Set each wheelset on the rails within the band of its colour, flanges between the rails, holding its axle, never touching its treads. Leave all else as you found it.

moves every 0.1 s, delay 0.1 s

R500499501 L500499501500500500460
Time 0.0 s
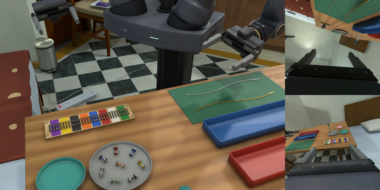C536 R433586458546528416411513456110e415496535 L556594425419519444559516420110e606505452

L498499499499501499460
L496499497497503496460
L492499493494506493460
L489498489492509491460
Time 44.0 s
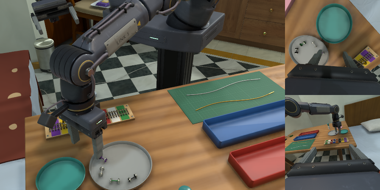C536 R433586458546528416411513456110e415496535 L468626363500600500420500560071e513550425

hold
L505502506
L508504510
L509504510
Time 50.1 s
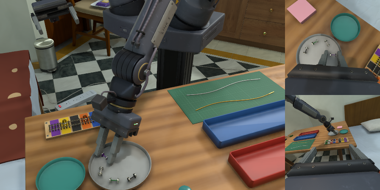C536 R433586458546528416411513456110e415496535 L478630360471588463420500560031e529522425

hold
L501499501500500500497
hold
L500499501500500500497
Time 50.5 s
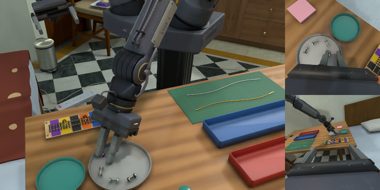C536 R433586458546528416411513456110e415496535 L478630360471588463420500560025e529522426

hold
hold
L501500501500500500496
L501500501500500500508
hold
hold
L501499500
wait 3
L501493501
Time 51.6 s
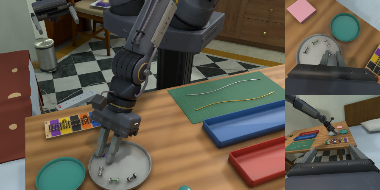C536 R433586458546528416411513456110e415496535 L478630360472588463420500560025e529522426

L500486502
L494480505500502500500
L486479511500506500500
L475481518500511500500
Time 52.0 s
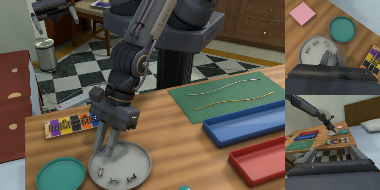C536 R433586458546528416411513456110e415496535 L475623362470588464423500563025e529518428

L466485525500514500500
L458490530500518500500
L454496533500519500500
L452502534500520500500
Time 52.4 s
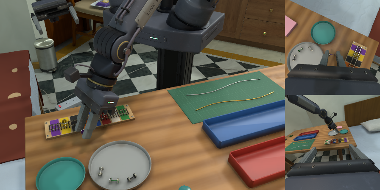C536 R433586458546528416411513456110e415496535 L459619373463588472440500580025e526517429

L454506534500520501500
L461508529500517501500
L470511522500513501500
L480512515500509500500
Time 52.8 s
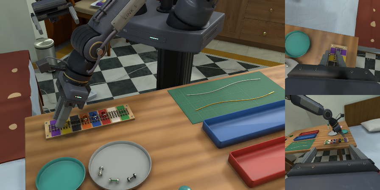C536 R433586458546528416411513456110e415496535 L442623385457588481460500592025e521523429

L490512509500505500500
L496506504
L500502501
hold
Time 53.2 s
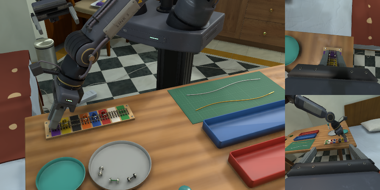C536 R433586458546528416411513456110e415496535 L439626387456588483465500594025e519526428

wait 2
L501501501
L501503501
L501504501
L501503500
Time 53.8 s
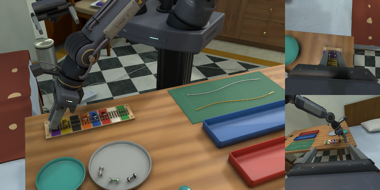C536 R433586458546528416411513456110e415496535 L439627387456588483465500594025e519527428

hold
L501501500
hold
hold
L501501500
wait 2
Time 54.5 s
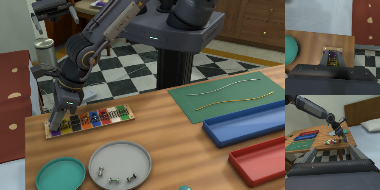C536 R433586458546528416411513456110e415496535 L439628387456588484465500594025e519528428

L501499500
hold
hold
hold
L501499500500500500510
L501499500500500500506
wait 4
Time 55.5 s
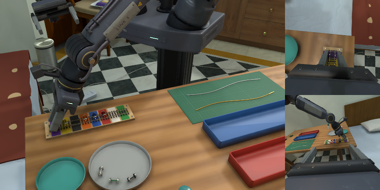C536 R433586458546528416411513456110e415496535 L439628387456588484465500594031e519528428

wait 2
L501494501
L501488500
L506481495499502501500
L512480490499503502500
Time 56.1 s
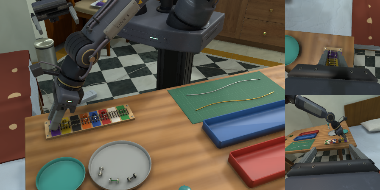C536 R433586458546528416411513456110e415496535 L439625386456588484465500594031e520525428

L520483481499505503500
L526489474500507504500
L533494468500508505500
L536497465499509506500
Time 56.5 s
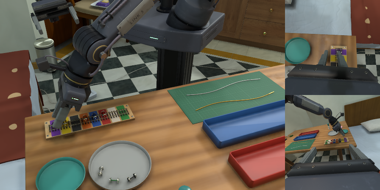C536 R433586458546528416411513456110e415496535 L448619378451586486472499596031e534527421

L537499464499510506500
L536500465499510506500
L537501464499510507500
L535503466499509506500
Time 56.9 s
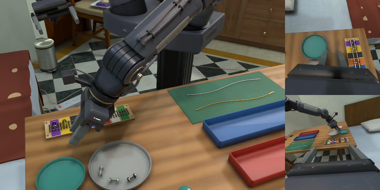C536 R433586458546528416411513456110e415496535 L463619363442581493486499599031e551539415

L531508470499508505500
L524511477499506504500
L515513486499504503500
L509512492
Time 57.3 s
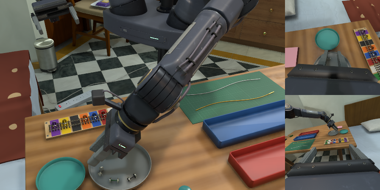C536 R433586458546529416411513456110e415496535 L474623351436577498496500600031e555551413

L503507498500501501500
L501502500
hold
hold
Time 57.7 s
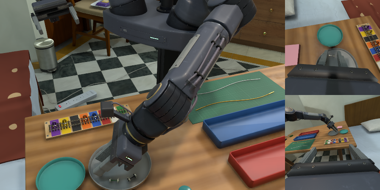C536 R433586458546528416411513456110e415496535 L476626350435576499498500600031e555554412

hold
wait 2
L499498501
hold
hold
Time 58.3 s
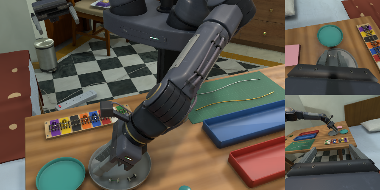C536 R433586458546528416411513456110e415496535 L476625350435576499498500600031e555554412

hold
L500500501
L500503501
L499505501
L500505501
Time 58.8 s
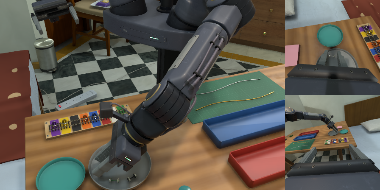C536 R433586458546528416411513456110e415496535 L475627350435576499498500600031e554555412

L500505501
L501505501
L500504501
L501503501
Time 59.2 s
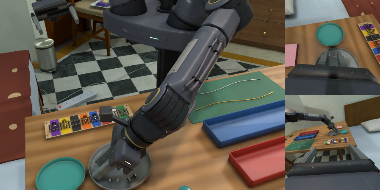C536 R433586458546528416411513456110e415496535 L475629350435576499498500600031e554556412

L500502501
hold
hold
L500500501500500499497
hold
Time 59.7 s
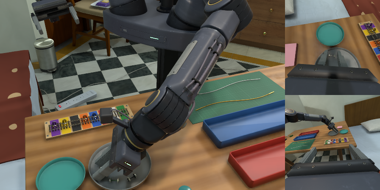C536 R433586458546528416411513456110e415496535 L475629350436576499498500600030e553557412

L501500501500500500500
L501500502500500500497
hold
L500499501500500500497
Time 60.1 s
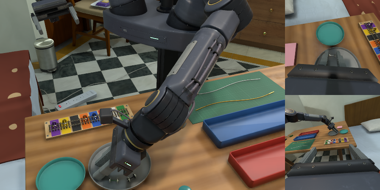C536 R433586458546528416411513456110e415496535 L475630350436577499498500600025e554557412

hold
hold
L500498501500500500496
L500498501500500500508
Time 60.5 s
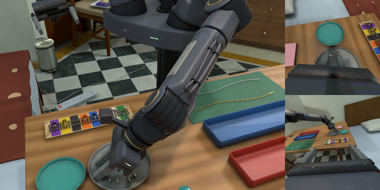C536 R433586458546528416411513456110e415496535 L475630350436577499498500600024e553557412

hold
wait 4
L501493501
L501486502
L501480508500499499500
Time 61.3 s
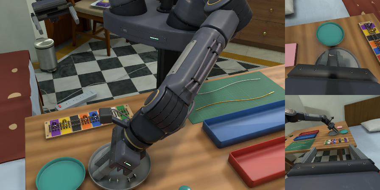C536 R433586458546528416411513456110e415496535 L475628350436577499498500600025e554554412

L501479516500497498500
L502480527500495497500
L504484537501493495500
L504491546501492494500
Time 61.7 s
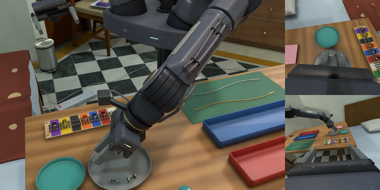C536 R433586458546528416411513456110e415496535 L475620358438579495492500600025e560539414

L503496550502492494500
L503500554502491494500
L504501552502491493500
L504503552501491493500
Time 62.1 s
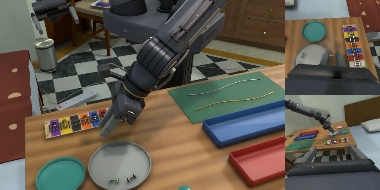C536 R433586458546528416411513456110e415496535 L477619378447584490479499598025e558519421

L504506550501491493500
L504509544501492494500
L503511534501494495500
L502513522501496497500
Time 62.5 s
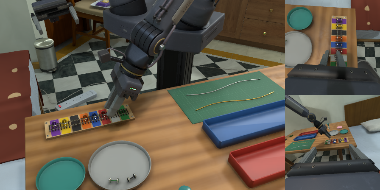C536 R433586458546528416411513456110e415496535 L478622397456588485468500595025e545508429

L501513514501498498500
L502508506
hold
hold
